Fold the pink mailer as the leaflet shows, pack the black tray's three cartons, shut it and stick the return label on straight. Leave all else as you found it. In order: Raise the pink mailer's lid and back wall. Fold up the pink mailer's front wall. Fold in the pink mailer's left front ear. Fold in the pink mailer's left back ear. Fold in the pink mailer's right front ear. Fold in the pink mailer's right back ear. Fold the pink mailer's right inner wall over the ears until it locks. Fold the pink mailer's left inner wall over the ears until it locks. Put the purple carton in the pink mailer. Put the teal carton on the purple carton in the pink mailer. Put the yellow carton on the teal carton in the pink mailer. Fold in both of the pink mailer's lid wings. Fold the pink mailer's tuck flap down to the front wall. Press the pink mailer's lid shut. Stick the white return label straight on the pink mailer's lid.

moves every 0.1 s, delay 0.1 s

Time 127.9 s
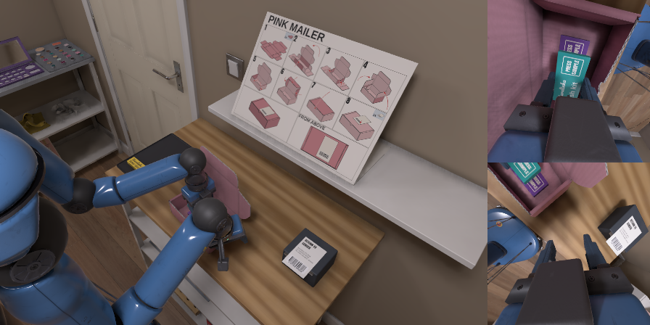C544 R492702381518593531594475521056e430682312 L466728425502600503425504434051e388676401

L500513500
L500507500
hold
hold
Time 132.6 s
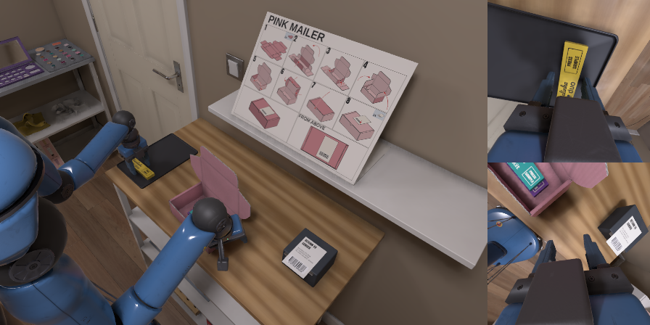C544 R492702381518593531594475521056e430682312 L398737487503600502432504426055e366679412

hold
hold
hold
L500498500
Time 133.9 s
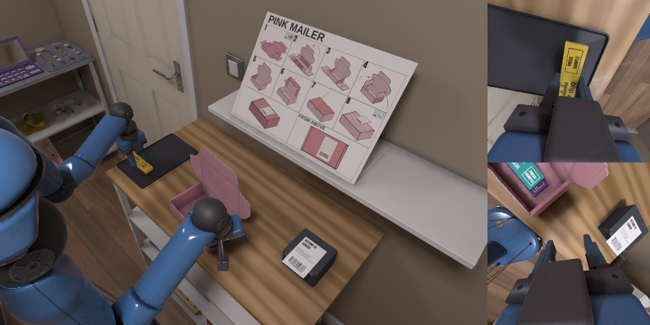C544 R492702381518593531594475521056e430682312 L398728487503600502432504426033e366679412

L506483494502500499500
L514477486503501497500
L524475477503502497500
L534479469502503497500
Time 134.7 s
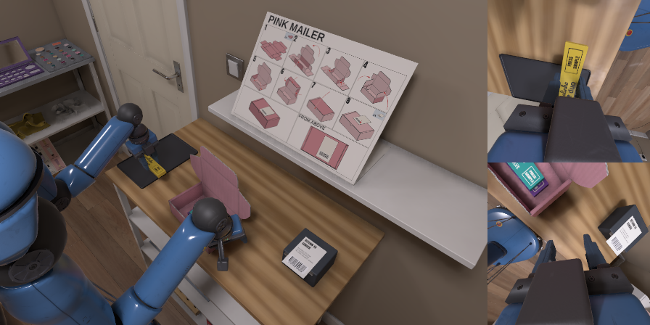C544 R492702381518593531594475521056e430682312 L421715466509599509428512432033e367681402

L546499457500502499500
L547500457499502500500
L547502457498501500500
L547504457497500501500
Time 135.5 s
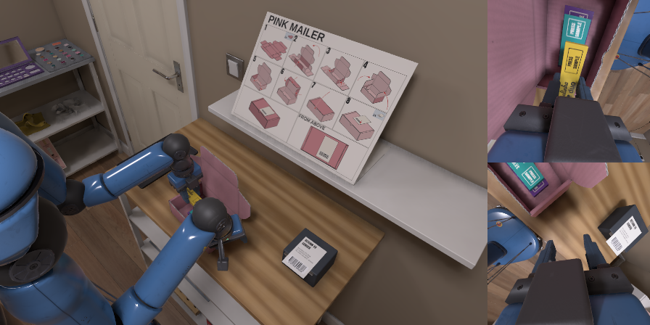C544 R492702381518593531594474521056e430682312 L460718429505600505425507434033e385677401

L515525488497500501500
L507523495
L502517499499500500500
L500511500
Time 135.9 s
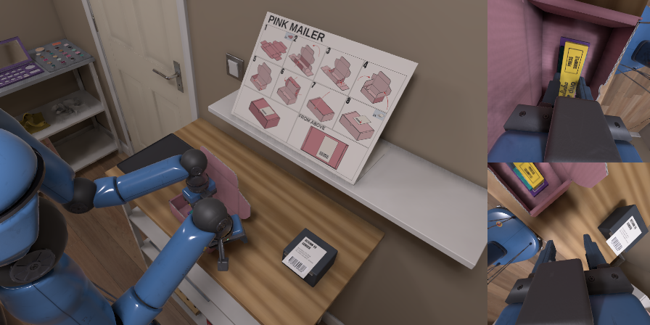C544 R492702381518593531594475521056e430682312 L466728425503600502425504434033e388676401

L500506500
hold
hold
hold
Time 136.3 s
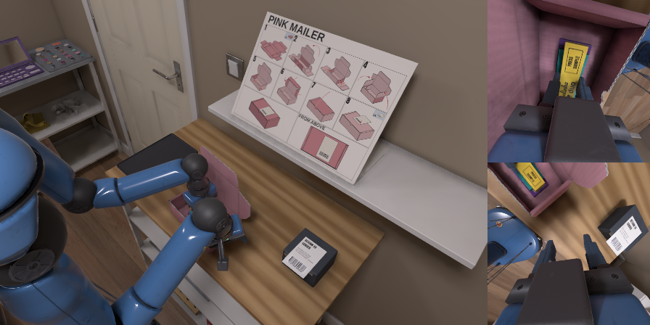C544 R492702381518593531594475521056e429682312 L466730425503600502425503434033e388676401

R498500508 L500500500500500500516
R496500516 L500499500
R495501518 L499494501501500500500
R496501516 L498487502501500499500
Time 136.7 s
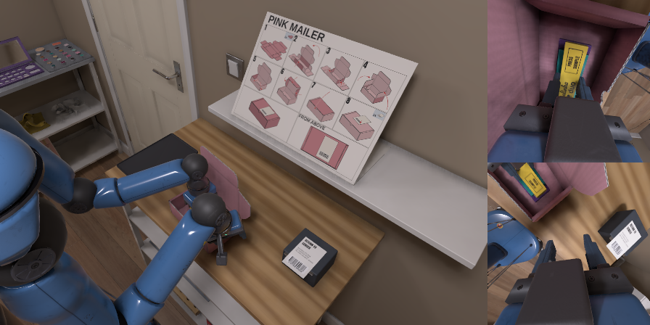C544 R490703386518593531594475521056e431682314 L466729425503600503425504434041e388676401

R498500510 L496478503501500498500
L492472507501498497507
R499500500 L485473515501495496500
L476477522501493495500
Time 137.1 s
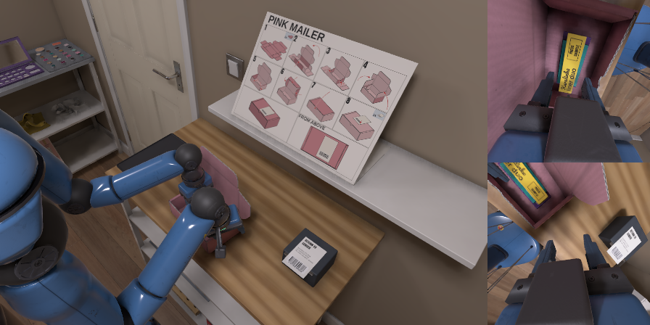C544 R490703389518593531594474521056e432682315 L462718428507600504428508431056e384678401

L469482528501491493500
L465486533500489492500
L463487534500489492500
L463487534501489492500
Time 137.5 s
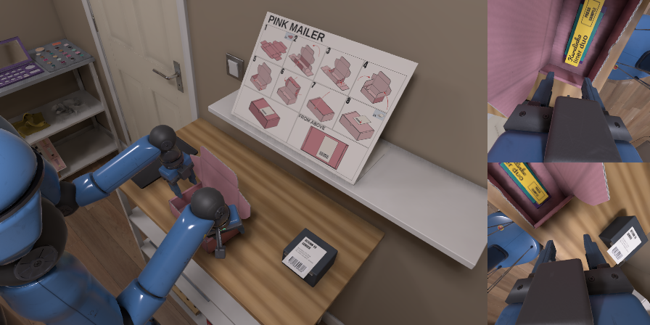C544 R490703389518593531594475521056e432682315 L447711442519598507440517421056e371680400

L463487534501489492500
L464487534500489492500
L466488532500489493500
L469489529501490494500
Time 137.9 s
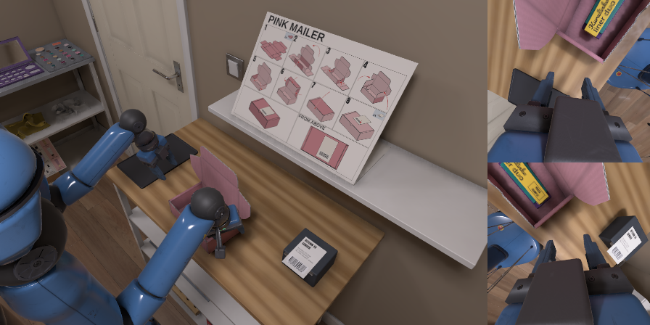C544 R490703389518593531594475521056e432682315 L431705457529595511457523413056e363681398

L476492522501492495500
L485494514500495497500
L493497507500498499500
hold
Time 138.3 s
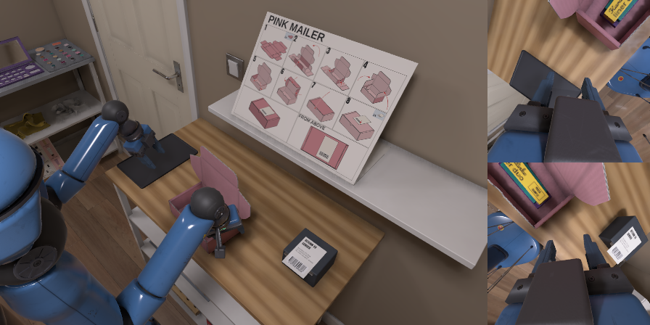C544 R490703389518593531594474521056e432682315 L424703464534593513466525410056e362682398

hold
hold
hold
B496499500
B484494501
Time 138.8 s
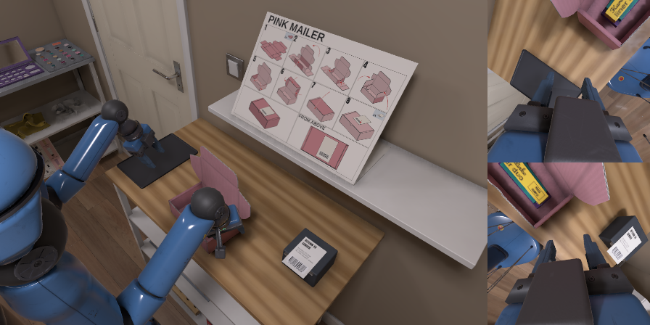C544 R490703389518593531594475521056e432682315 L424703464533593514466525410056e361682397

B470489501
R497497495 B460486501
B457485501
B463487502
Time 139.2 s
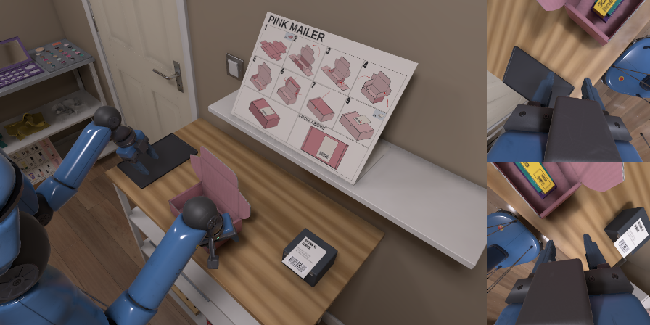C544 R483703377518593531594475522056e424682300 L417703452533593513466525409056e353682383

B477492501
hold
hold
hold
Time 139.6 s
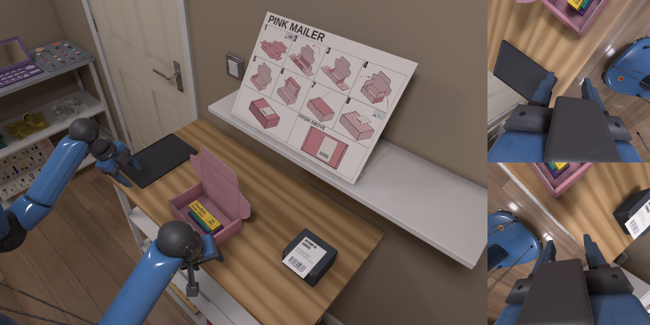C544 R477702367518593532594474522056e421682295 L411702442534593514466526410056e350682377

hold
hold
hold
hold
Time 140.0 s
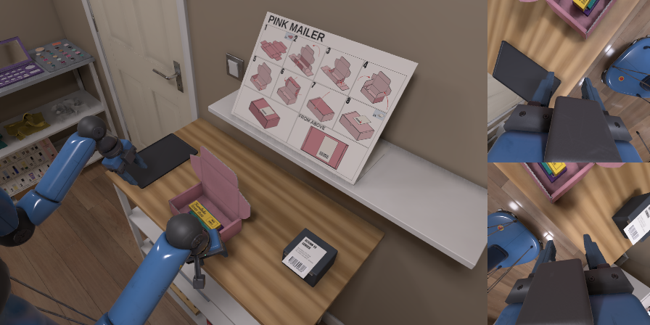C544 R478703369518593531594475522056e421682295 L412703444533593514466525409056e350682377

hold
hold
hold
R504499504500498501500 L507499505499502501500 B500500500
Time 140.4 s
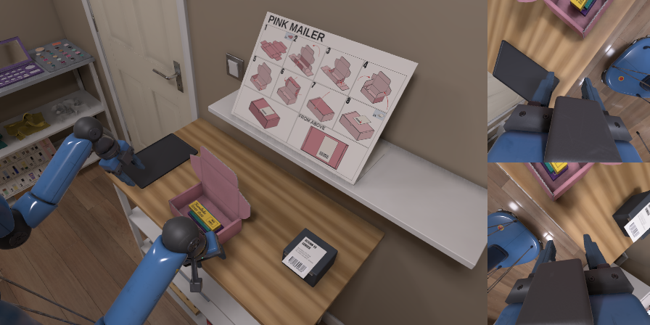C544 R478703369518593531594475522056e421682295 L412703444533593514466525409056e350682377

R509498509499496502500 L515497509497505502500
R518498518498492504500 L527497518495508503500
R525499527497489506500 L538499527493511504500
R531499534496487506500 L545499533492513505500
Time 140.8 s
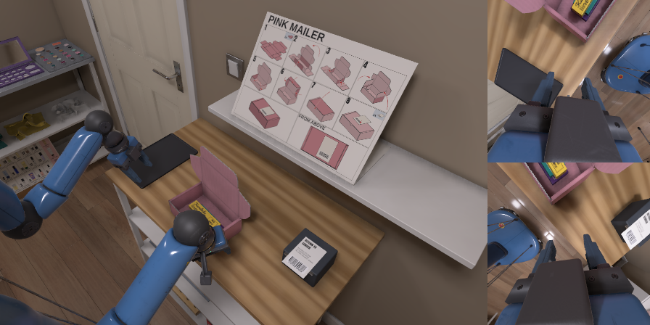C544 R483702375511595531593479531056e431679306 L420702450531595506457519412056e361678392

R534499537496486507500 L546498534492514505500
R533497535496486507500 L543497532492513505500
R530496532496486507500 L538496527493512505500
R528495529497487506500 L529495520495509503500
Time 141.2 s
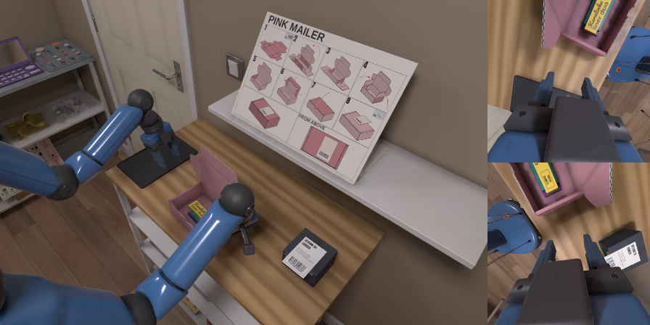C544 R498702391494597525585492551056e450668324 L440702465522597487439504421056e381663414

R527496527498488505500 L519497513497506502500
R520497522498491504500 L509499507
R513498514498494502500 L502499503500501500500
R506499507 L499500500
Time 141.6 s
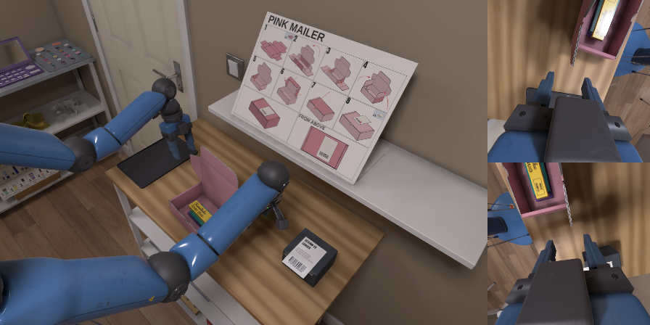C544 R508701401482597519576501565056e463655336 L448701469517597481432498426056e386656420

hold
R499499499501500500500
hold
hold
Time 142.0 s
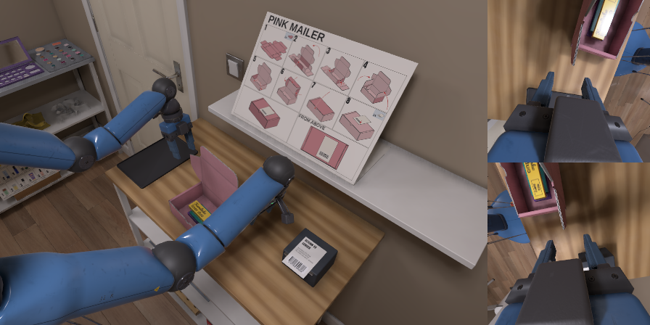C544 R509700402482597519575501566056e463654336 L448701469518597481432498426056e386656420

R497501503500501500500 L503500497500499500500
R493501506500502500500 L506500494500497500500
R488500510500502500500 L510500489500497500500
R485499514500502500500 L514500484500497500500
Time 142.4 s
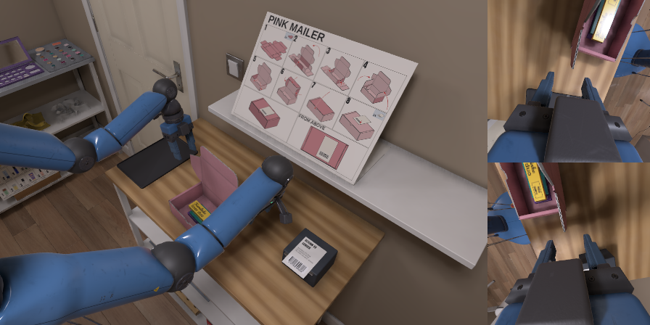C544 R507701404482597519576501564056e462655337 L450701468518597482434498425056e387657418

R484499517 L517499483
R485499517500501500474 L517499485500499500474
R489500513 L513500489
R493500508 L509500493
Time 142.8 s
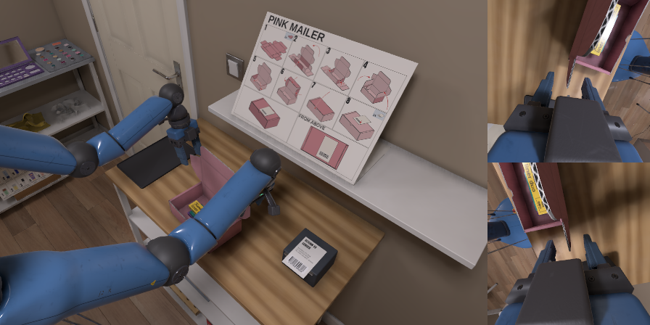C544 R501701411483597519578501563056e459654340 L457701461518597483436498423056e390657415

R497499504 L504499497
L501499498
hold
R500500500500500500470 L500500500500500499471
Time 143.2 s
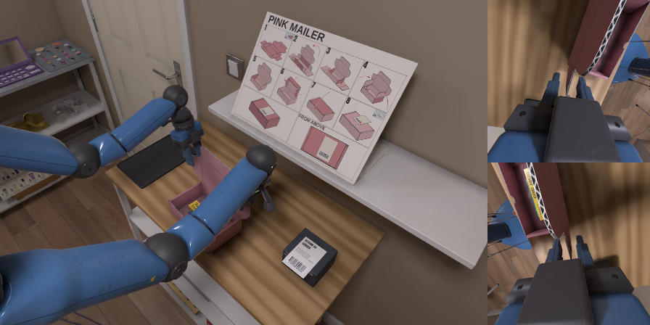C544 R500701413483597519578501563030e459654341 L458701459518597482436498423030e391657415

R500500500
hold
hold
hold
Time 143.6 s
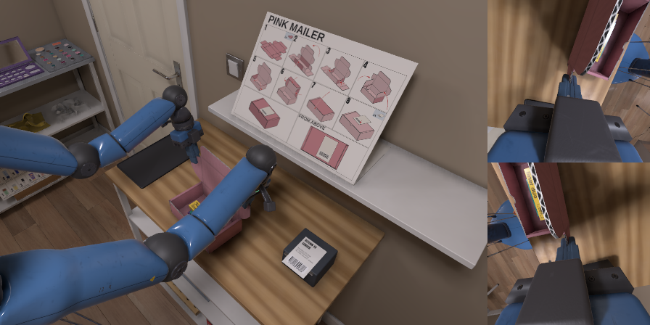C544 R500701413482597519578502563002e459654341 L458701459519597482436499423002e390657415

hold
R498499499500506499500 L498500498501495500500
R496499498501512499500 L497500497501489500500
R494500496501519499500 L496500495501482499500
R493500496502526498500 L496500493502476498500
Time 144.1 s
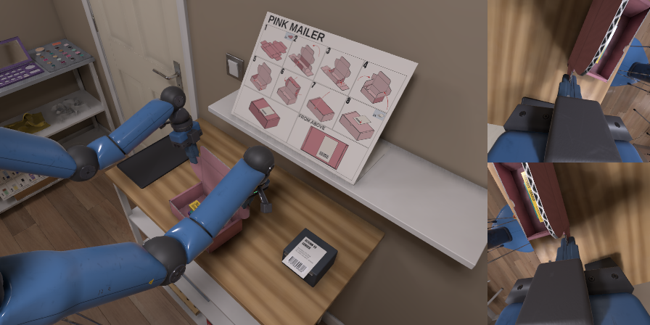C544 R499701413486597522585500553002e456658338 L458701459522597486446500416002e388661412

R492500496502528498500 L496500492502474498500
R491500496502528499500 L496500491501474498500
R491501497502528499500 L497501492501474498500
R492501499503528499500 L498501492501474497500
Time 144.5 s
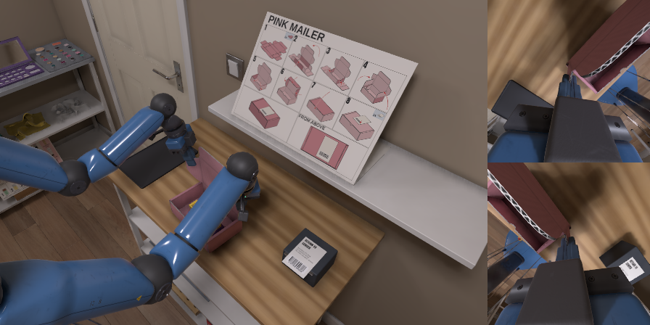C544 R495701411500596528599497513002e448666332 L456701455529596498483503402002e382668404

R492501500503528499500 L498501492500474497500
R492501500503528499500 L499501491500474497500
R491501500504528499500 L499501492500474496500
R491501500504528499500 L500501492500474495500
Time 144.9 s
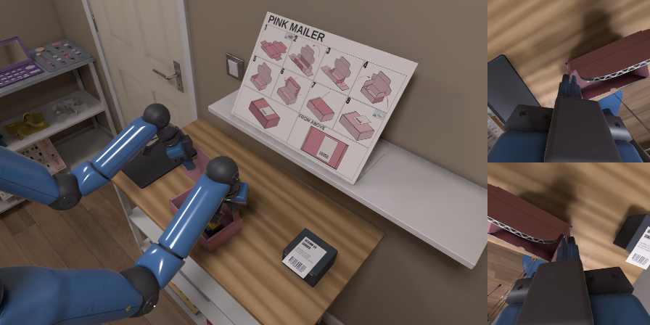C544 R492701411514594530595496470002e441670328 L455701452531594512524504403002e377672397

R492501501505528499500 L500501492500474495500
R492502501505527500500 L501502492500474494500
R492502501506526499500 L500503492501477493500
R492503500508523497500 L498504492503481490500
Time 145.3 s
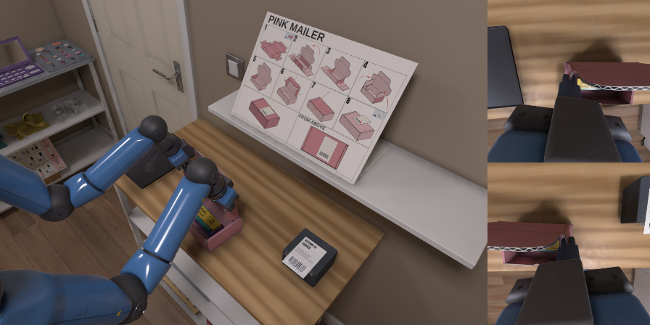C544 R488702411528592529574498433002e435672326 L455702449531592525560502420002e374675390

R490507496512515492500 L494508490508488486500
R488510491514507487500 L489512489513495482500
R486513488515501482500 L486515489516501481500
R488515488515498481500 L486515490517503483500
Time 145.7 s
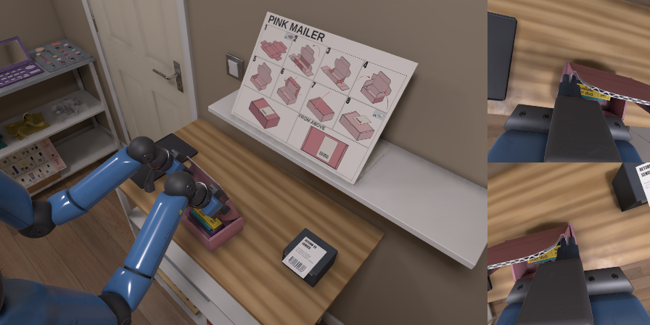C544 R484705409549578539560503420002e425679311 L452705445547577544571497429002e356681377

R492513491512496483500 L490513492514503487500
R495510494508497487500 L494510496510503492500
R498507498504498493500 L498506499505502497500
hold
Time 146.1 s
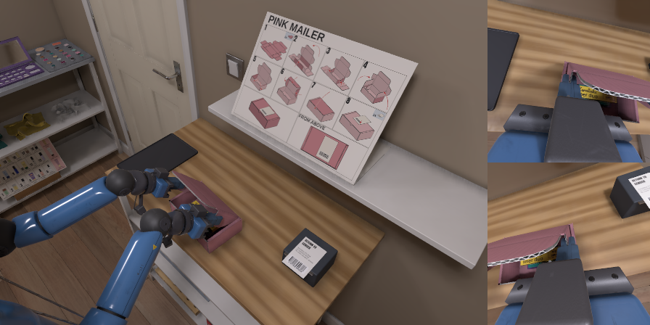C544 R480710405562558553564501423002e419682298 L448710442561558554567499426002e343682370

L500501500
hold
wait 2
L500501500499500501526
hold
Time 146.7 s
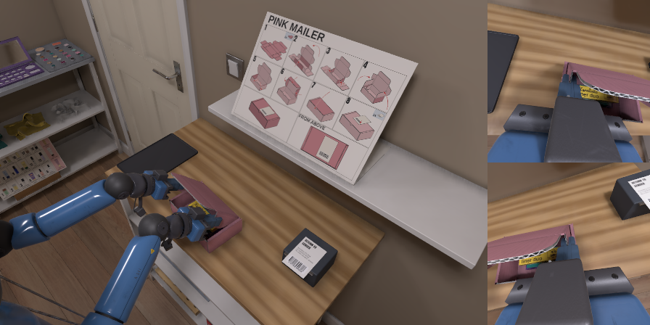C544 R480710405562557553564501424002e419682298 L448710442562557554567499425002e343682370

hold
hold
L500499500500500500500
hold
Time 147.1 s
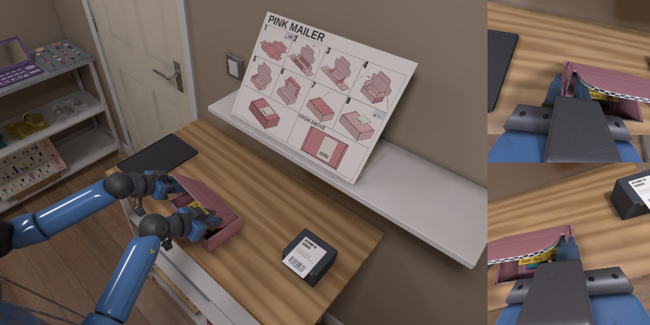C544 R480710405562557553565501424002e419682298 L448710442561558554567499425028e343682370

L498498498
L494494494
L487487489501501501500
L480480482502502503500
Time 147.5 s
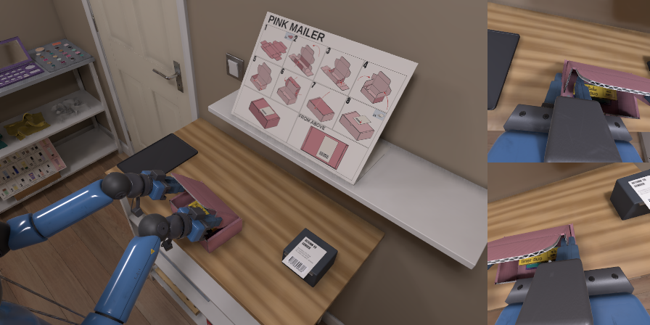C544 R480710405562557553565501424002e419682298 L445707439561558554566500425028e340682368

L479476479504506506519
L483475479508512512500
L487476480512516517500
L491477482514519520500
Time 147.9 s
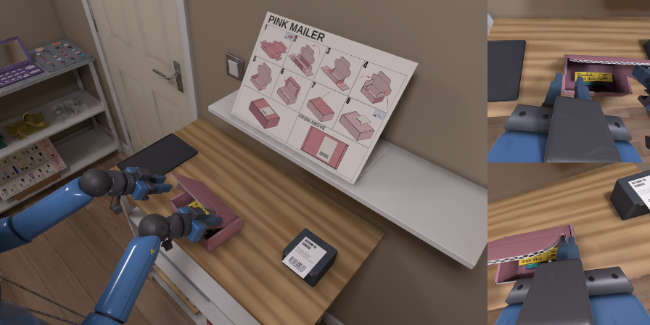C544 R480710405562557553565501424002e419682298 L437696430560561551552519417033e333681365

L496479484515521521500
L502482486515522521500
L509486489515523521500
L516489491515524520500
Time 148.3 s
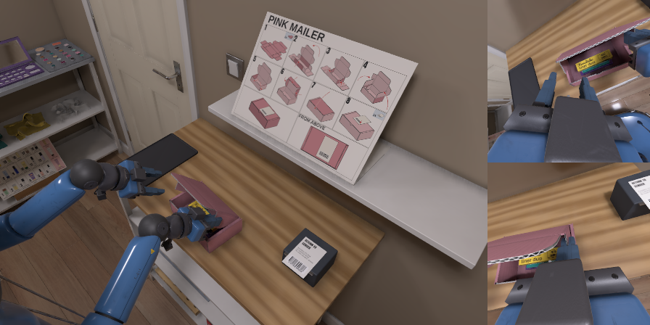C544 R480710405562557553565501424002e419682298 L437688423556568547512550414047e338682368

L519492492515524519500
L520493492515525519500
L520493493514524519500
L519493493513522518500
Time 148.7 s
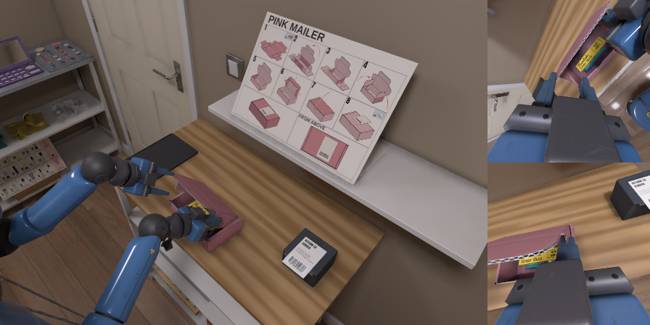C544 R480710405562557553565501424002e419682298 L446685420552574543465564432047e350682373

L515494494511518514500
L510496496507513510500
L506497498504507505500
L502499500501503502500
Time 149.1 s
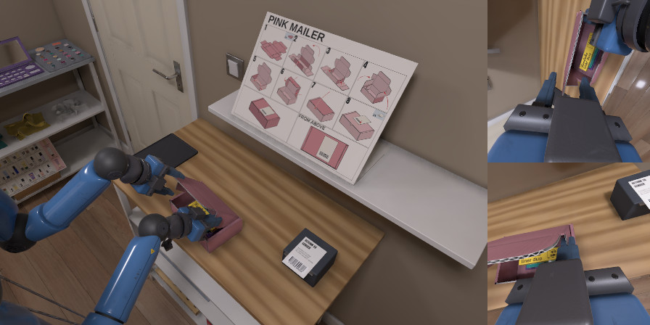C544 R480710405562557553565501424002e419682298 L451683417548577542443564449047e358681375

hold
hold
hold
L502504502
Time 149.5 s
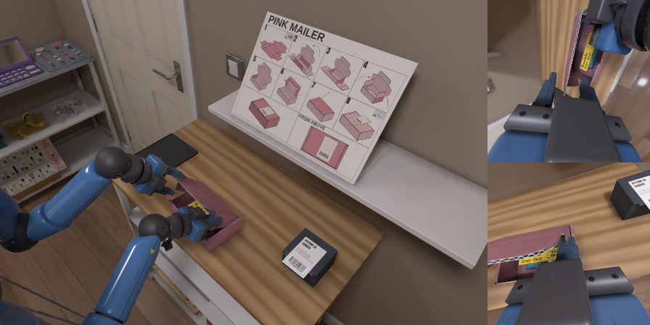C544 R480710405562557553565501424002e419682298 L451683418548577542442564450047e358681375

L504509505501500499500
L507515508
L510518510501500499483
L509515509
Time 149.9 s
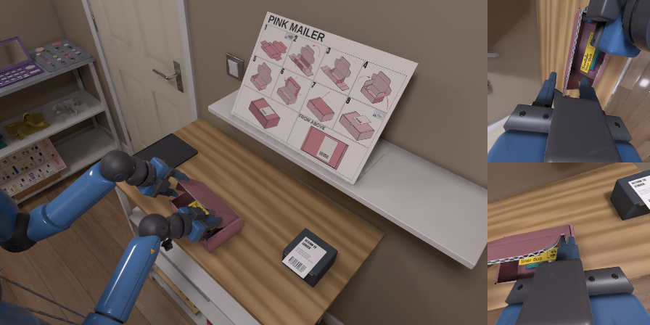C544 R480710405562557553565501424002e419682298 L454689421549576543442565451047e357681375

R500501500500500501526 L506510506500500500460
L503505503500500500460
L501501501500500500467
hold
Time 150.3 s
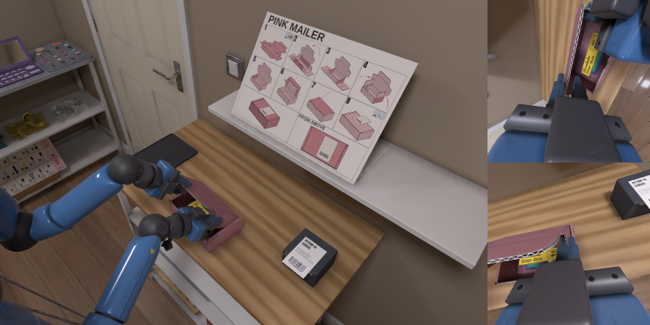C544 R480710405562558553565501424017e419682298 L456692422549576543443565451005e358681375

R501499501
hold
R499498499
R494495496
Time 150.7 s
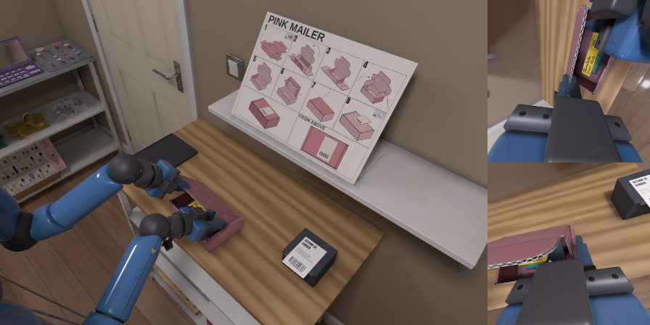C544 R480710405562558553565501424028e419682298 L456692422549576543443565451002e358681375

R490491491
R487486482497498501500
R488484475494494502500
R499490472489487505500
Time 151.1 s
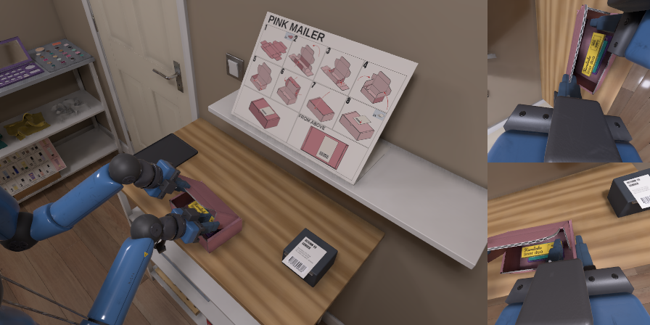C544 R475705398559561553568499427028e417682291 L456692422549576543443565451002e358681375

R512499472484481507540 L500500500500500499500
R515504483484475506540 L501500500501500499500
R513507496486471505540 L501500501501500498500
R509509507489468503540 L501500501502500498500
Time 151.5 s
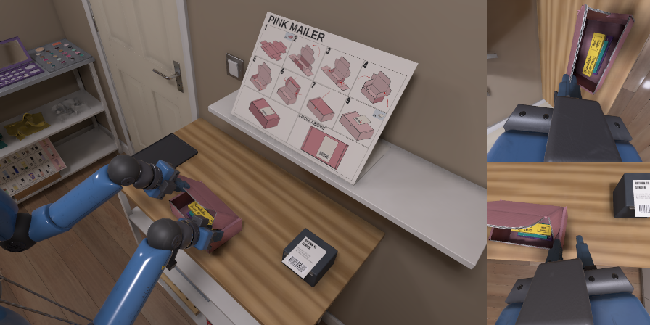C544 R480706390533578554590493456044e419682294 L456692422551574544444567452002e357681375

R506509513491466501540 L500500501502500497500
R504510515492465501535 L500500501502500497500
R503510515492464502500 L501500500503500497500
R504509515492464501500 L501500500503500497500
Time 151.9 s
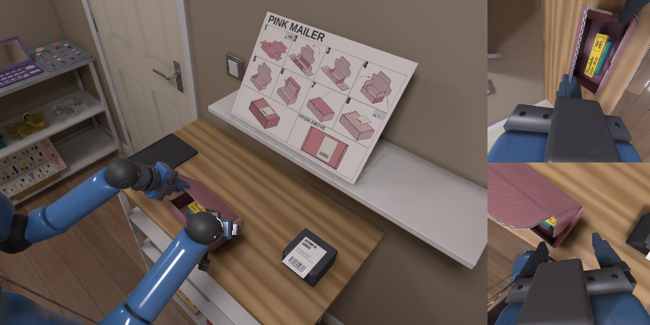C544 R482710397501585553599493510094e431679307 L456692422554571547447571454002e354681374

R505509514492465501500 L501500501502500497500
R504512512492467501500 L501499501502500497500
R504515510493471501500 L501499500503500497500
R503520507495480501500 L500499500503500497500
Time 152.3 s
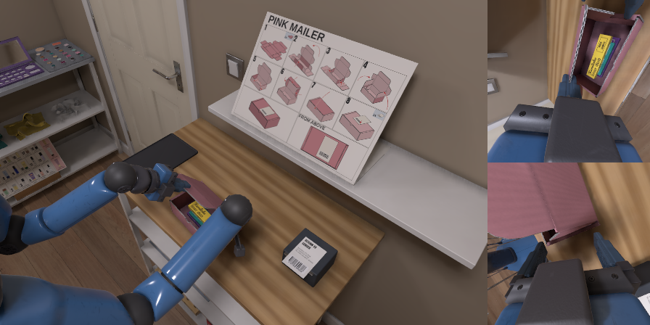C544 R484716402476590537582499557094e445672321 L456692423556567549449574456002e352682373

R501523504498488500500 L500500500502500497500
R500522501499495500500 L500499500
R501517500 L500499500502500498500
R500513499 L500500499504500495500
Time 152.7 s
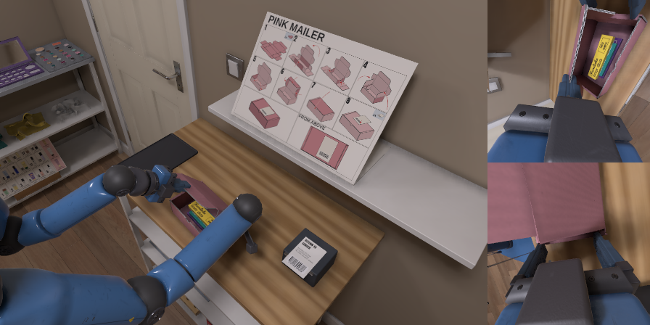C544 R485723404472590533575500566093e448669325 L456692423558564551452577458002e350682373

R500515498 L499502499507500491500
L499504501512500486500
R500515498 L498506501516500482500
L499506500515500483500
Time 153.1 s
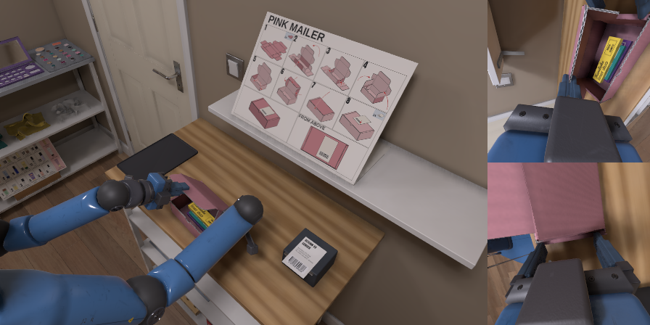C544 R485723404471589534575500566093e449668325 L455693422568543560468590472002e339682370

L500505501512500487500
L501504502510500489500
L500504501509500490500
L500504502509500490500
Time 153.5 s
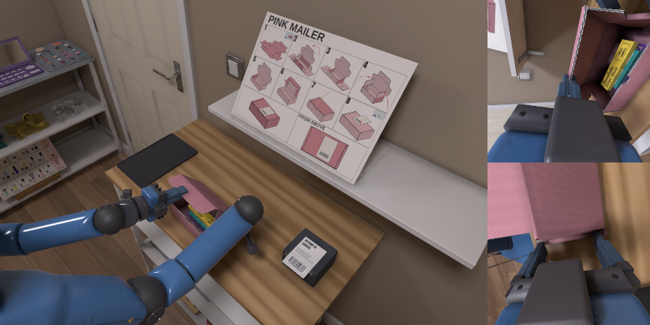C544 R485723404470589534575500566093e449668325 L454695421574520565485598487002e333681369

L501504502510500489500
L501505503510500489500
L501505503509500490500
L501505503509500490500
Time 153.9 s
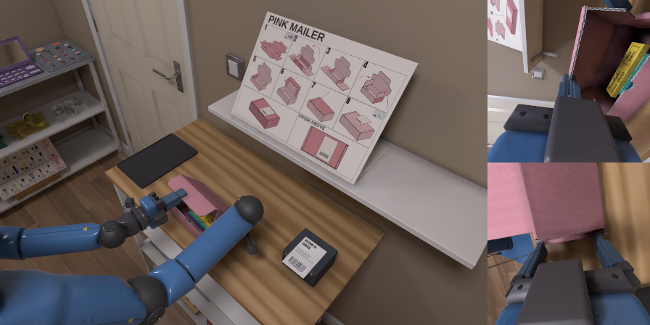C544 R485723404470589534575500566093e449668325 L454697421575498566501600501002e334681369

L502505504509500490500
L502505504509499490500
L502505504510499489500
L503506506512499486500
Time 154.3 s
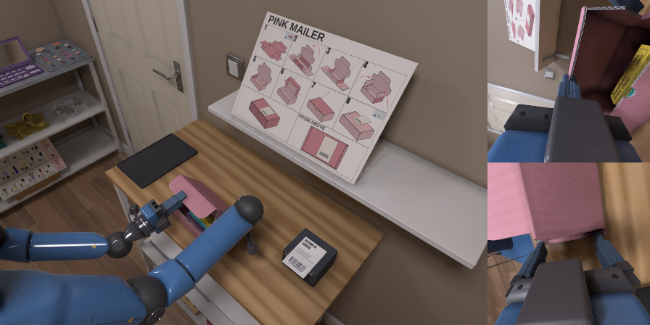C544 R485723404470589534575500566093e449668325 L454699421574476563518597516002e340682370

L504507506514499483500
L503506505512499485500
L503505505509499490511
L503506505503499496500
